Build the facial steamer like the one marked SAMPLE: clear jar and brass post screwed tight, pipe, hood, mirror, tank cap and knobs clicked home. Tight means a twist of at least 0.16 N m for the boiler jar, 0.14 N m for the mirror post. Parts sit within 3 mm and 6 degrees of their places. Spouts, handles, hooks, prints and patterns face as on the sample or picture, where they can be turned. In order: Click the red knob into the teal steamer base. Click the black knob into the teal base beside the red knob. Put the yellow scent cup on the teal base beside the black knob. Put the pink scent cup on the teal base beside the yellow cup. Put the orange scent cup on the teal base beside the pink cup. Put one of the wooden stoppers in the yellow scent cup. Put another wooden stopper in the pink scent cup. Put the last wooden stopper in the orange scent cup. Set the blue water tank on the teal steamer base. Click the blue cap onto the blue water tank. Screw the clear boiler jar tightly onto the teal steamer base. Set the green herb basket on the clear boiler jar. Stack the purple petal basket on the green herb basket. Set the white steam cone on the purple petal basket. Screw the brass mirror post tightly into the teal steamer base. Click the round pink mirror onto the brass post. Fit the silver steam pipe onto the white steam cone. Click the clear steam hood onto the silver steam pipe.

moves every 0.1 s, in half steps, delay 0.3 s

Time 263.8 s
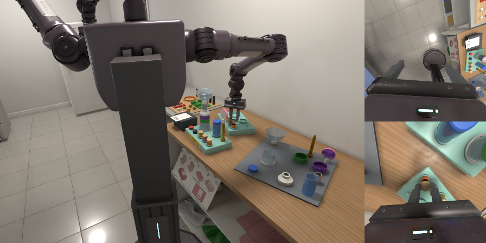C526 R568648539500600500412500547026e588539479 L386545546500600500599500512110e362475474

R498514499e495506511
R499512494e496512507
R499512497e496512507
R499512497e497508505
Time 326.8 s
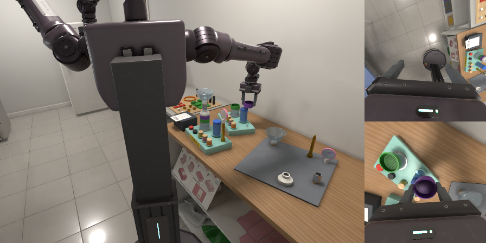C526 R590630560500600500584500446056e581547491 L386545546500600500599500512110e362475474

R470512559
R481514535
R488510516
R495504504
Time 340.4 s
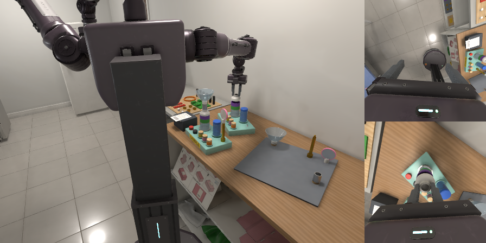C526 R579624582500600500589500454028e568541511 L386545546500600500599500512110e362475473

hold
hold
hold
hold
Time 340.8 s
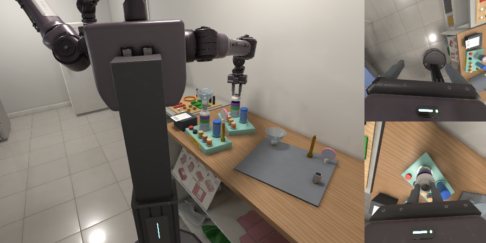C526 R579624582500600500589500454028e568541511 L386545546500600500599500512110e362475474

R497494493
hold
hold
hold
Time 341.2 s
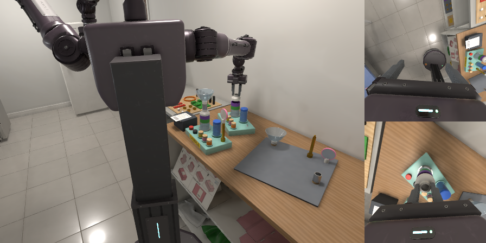C526 R579624582500600500589500454028e568541511 L386545546500600500599500512110e362475474

R497506498
R497512498
R497514498
R498512496
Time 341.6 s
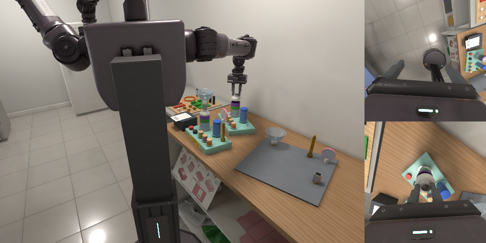C526 R579624582500600500589500454028e568542511 L386545546500600500599500512110e362475474

R498514496
R498514496
R496508495
hold
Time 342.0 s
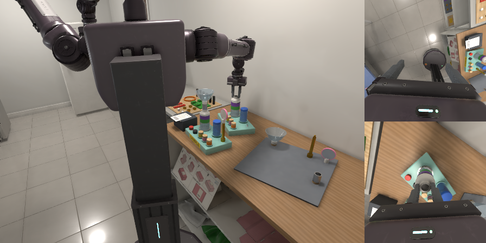C526 R579628582500600500589500454028e567543512 L386545546500600500599500512110e362475474

hold
hold
R498502496500500500512
hold
hold
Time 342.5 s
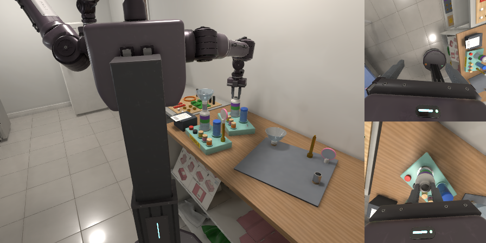C526 R579629582500600500589500454028e567544512 L386545546500600500599500512110e362475474

hold
hold
hold
R499492494
R497474493
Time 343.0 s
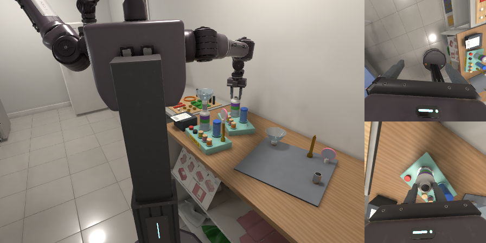C526 R579630583500600500589500454040e566544512 L386545546500600500599500512110e362476474

R498456492500498500500
R512456472500490500500
R528468451500480500500e542474458
R539486430500470500500e553470441
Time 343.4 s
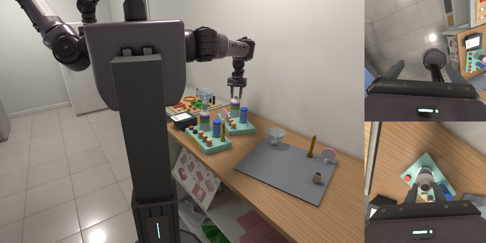C526 R579626582500600500589500454040e568542511 L386545546500600500599500512110e362475474

R544498421500466500500e549480432
R546504418500464500500e543488430
R545504420500464500500
R543504419500464500500
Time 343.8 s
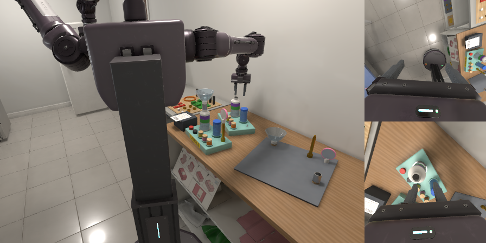C526 R586621571500600500596500471040e580537497 L386545546500600500599500512110e362475474

R545504420500464500500
R547504421500466500500
R545506420500466500500
R546504418500464500500
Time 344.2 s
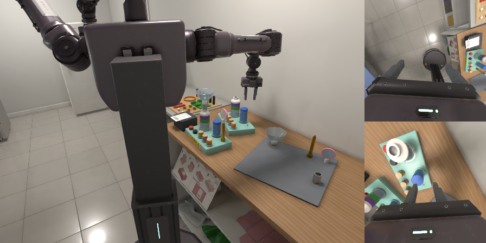C526 R596623554500600500600500498040e588534481 L386545546500600500599500512110e362476474

R548504419500464500500
R547504421500464500500
R545504420500464500500
R545506420500464500500
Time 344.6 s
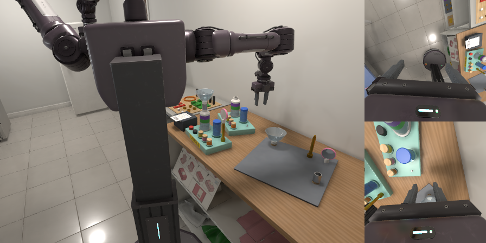C526 R607624537500600500597500525040e591530467 L386545546500600500599500512110e362476474

R547506421500464500500
R547506421500464500500
R547506421500466500500
R545508420500466500500
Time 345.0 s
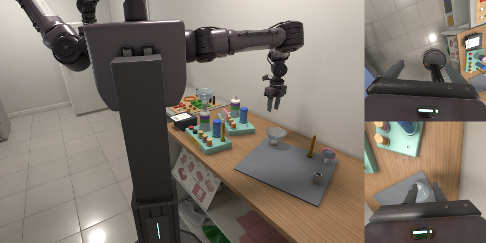C526 R618626519500600500587500550040e592525456 L386545546500600500599500512110e362476474

R545510420501464498500e496490472
R547510421501464498500
R547510421500464500500
R545510420500464500500
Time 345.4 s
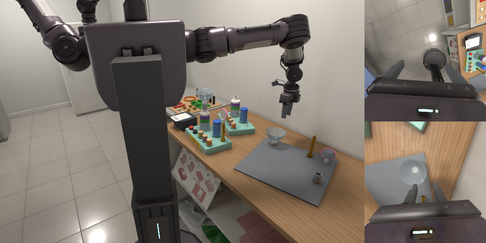C526 R628628502499600500570500571040e591521448 L386545546500600500599500512110e362476474

R547510421500464500500
R543510428498468499500
R533510438501472498500
R523508455501480498500
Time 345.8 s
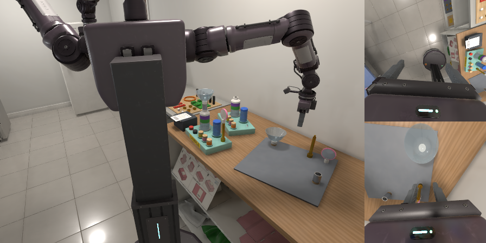C526 R639631485499600500548500588040e590518446 L386545546500600500599500512110e362476474

R513502471500490500500
R505500489500496500500
hold
hold
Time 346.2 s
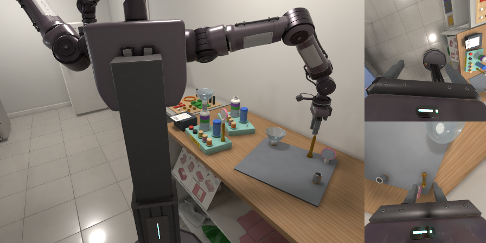C526 R646633473500600500531500595040e590518446 L386545546500600500599500512110e362476474

hold
hold
hold
hold
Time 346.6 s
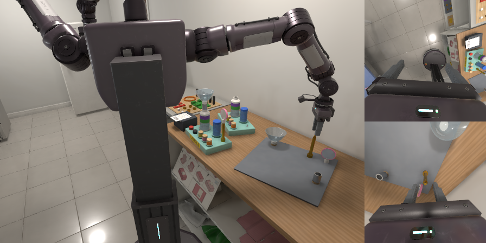C526 R647633473500600500530500595040e590518446 L386545546500600500599500512110e362476474

R498498499
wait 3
R499514497500500500488
R500530496
R501542498
R498548499
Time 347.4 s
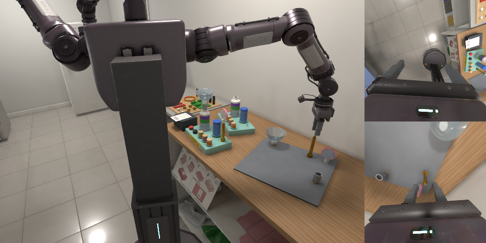C526 R647635473500600500530500595040e590519447 L386545546500600500599500512110e362475474

R498550499
R499546497
R497534498
R497522498
